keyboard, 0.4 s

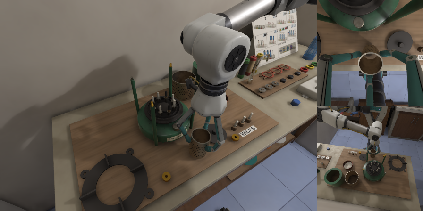R 112 424 283, 0 100 0, 100 0 -2, 54, tips 0 -32 199, 30 17 199, -29 17 199. Camera 1322, -3 69 72, 100 5 0

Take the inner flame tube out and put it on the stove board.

> d1 f7 x15 thumb 0 -4 1 index 5 3 3 middle -5 4 3
